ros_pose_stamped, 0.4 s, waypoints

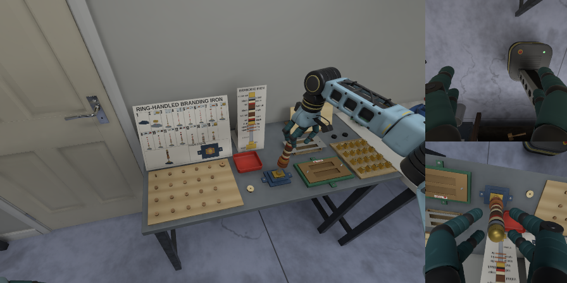R 548 -411 1045, -1 0 -100, -17 99 0, 36, tips 19 -26 131, 19 26 131, -19 26 131, -19 -26 131. L 251 370 1009, 0 0 -100, 0 -100 0, 112, tips 19 66 131, 19 -66 131, -19 -66 131, -19 66 131. Base. Head -12 45. Camera 132 -17 1523, 69 -15 -71, -21 -98 0
right_pose: {position: {x: 0.5485, y: -0.4106, z: 1.0454}, orientation: {x: 0.084, y: -0.996, z: 0.000, w: 0.003}}
right_gripper: {position: 0.0357}
right_thumb: {thumb_x: 0.0186, thumb_y: -0.0261, thumb_z: 0.1313}
right_index: {index_x: 0.0186, index_y: 0.0258, index_z: 0.1313}
right_middle: {middle_x: -0.0186, middle_y: 0.0256, middle_z: 0.1313}
right_ring: {ring_x: -0.0186, ring_y: -0.0259, ring_z: 0.1309}
left_pose: {position: {x: 0.2510, y: 0.3696, z: 1.0091}, orientation: {x: 1.000, y: 0.000, z: -0.001, w: 0.001}}
left_gripper: {position: 0.1117}
left_thumb: {thumb_x: 0.0186, thumb_y: 0.0661, thumb_z: 0.1310}
left_index: {index_x: 0.0186, index_y: -0.0661, index_z: 0.1310}
left_middle: {middle_x: -0.0186, middle_y: -0.0661, middle_z: 0.1310}
left_ring: {ring_x: -0.0186, ring_y: 0.0661, ring_z: 0.1310}
base: {forward: 0.0000, left: 0.0000, turn_left: 0.000}
head: {pan: -0.208, tilt: 0.784}

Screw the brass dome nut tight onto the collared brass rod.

right_pose: {position: {x: 0.5582, y: -0.4237, z: 1.0452}, orientation: {x: 0.520, y: -0.854, z: 0.000, w: 0.004}}
right_gripper: {position: 0.0354}
right_thumb: {thumb_x: 0.0186, thumb_y: -0.0260, thumb_z: 0.1313}
right_index: {index_x: 0.0186, index_y: 0.0256, index_z: 0.1313}
right_middle: {middle_x: -0.0186, middle_y: 0.0255, middle_z: 0.1313}
right_ring: {ring_x: -0.0186, ring_y: -0.0257, ring_z: 0.1309}
left_pose: {position: {x: 0.2512, y: 0.3695, z: 1.0092}, orientation: {x: 1.000, y: 0.000, z: 0.000, w: 0.001}}
